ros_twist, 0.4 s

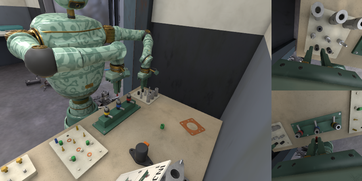R 403 11 166, -1 -1 -100, 0 -100 1, 9. L 369 314 54, 1 1 -100, 1 -100 -1, 27. Base. Camera 843 -406 543, -52 68 -52, 77 63 6

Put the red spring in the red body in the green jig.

right_twist: {linear: {x: 0.034, y: 0.168, z: -0.012}, angular: {x: 0.00, y: 0.00, z: 0.00}}
right_gripper: {position: 0.000}
left_twist: {linear: {x: 0.000, y: 0.000, z: 0.000}, angular: {x: 0.00, y: 0.00, z: 0.00}}
left_gripper: {position: 0.027}
cmd_vel: {linear: {x: 0.000, y: 0.000}, angular: {z: 0.000}}
